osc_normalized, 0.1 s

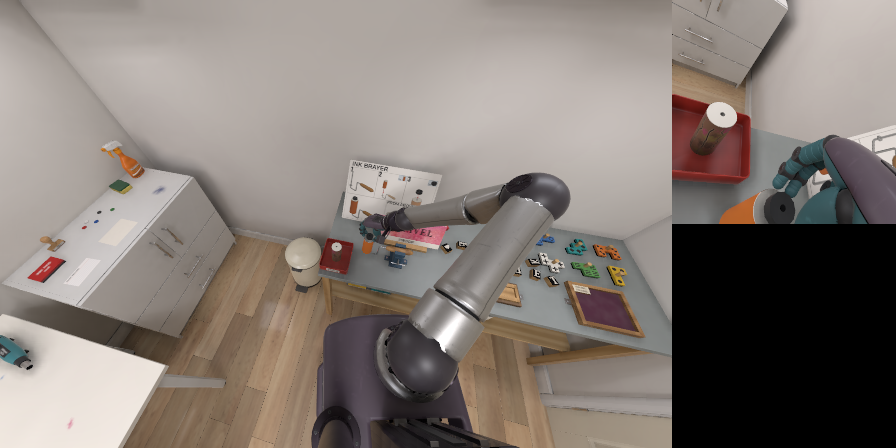R 528 0 157, 1 -1 -100, 68 73 0, 34, tips 15 23 125, 24 71 125, 6 71 125, -10 40 66, -21 39 59. Camera 15 151 961, 58 -1 -81, -2 -100 0

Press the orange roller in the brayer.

[0.002, -0.001, -0.001, -0.002, -0.003, 0.302, 0.30, 0.000, 0.000, 0.000, 0.000, 0.000, 0.000, 0.000, 0.000, 0.000, 0.000, 0.000, 0.000, 0.000, 0.000, 0.000]
